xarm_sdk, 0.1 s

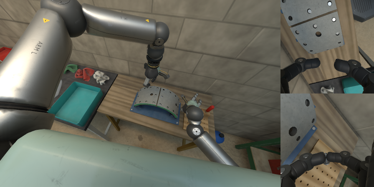R 518 -264 1004, 66 -19 -72, 44 -68 58, 0, tips 0 -12 129, 23 87 142, 0 6 131, -23 79 145. L 536 16 1152, 1 1 -100, -87 50 0, 22, tips 0 20 129, 23 -103 129, 0 -19 131, -23 -100 131. Base. Head 10 56. Camera 124 9 1647, 55 10 -83, 17 -98 0
right.set_servo_cartesian([517.7, -263.9, 1004.0, 141.0, -21.6, 49.5])
right.set_gripper_position(0)
right.move_thumb(0.0, -11.7, 129.2)
right.move_index(23.0, 86.7, 141.5)
right.move_middle(0.0, 5.9, 130.8)
right.move_ring(-23.0, 78.5, 144.5)
left.set_servo_cartesian([535.8, 16.1, 1152.4, -179.9, 0.4, -119.9])
left.set_gripper_position(145)
left.move_thumb(0.0, 20.3, 129.0)
left.move_index(23.0, -102.5, 129.3)
left.move_middle(0.0, -19.0, 130.7)
left.move_ring(-23.0, -100.3, 131.3)
base.move(0.0, 0.0, 0.0)
head.move(9.9, 56.0)

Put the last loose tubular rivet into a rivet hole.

right.set_servo_cartesian([522.3, -239.9, 1017.7, 132.5, -11.9, 63.3])
right.move_thumb(0.0, -6.3, 125.9)
right.move_index(23.0, 89.8, 139.2)
right.move_middle(0.0, -3.2, 124.7)
right.move_ring(-23.0, 78.6, 144.4)
left.set_servo_cartesian([536.4, 16.8, 1152.5, -179.9, 0.4, -120.0])
left.set_gripper_position(144)
left.move_thumb(0.0, 20.5, 128.8)
left.move_index(23.0, -101.8, 129.7)
left.move_middle(0.0, -18.9, 130.8)
left.move_ring(-23.0, -103.0, 128.6)
base.move(0.0, -0.1, 0.0)
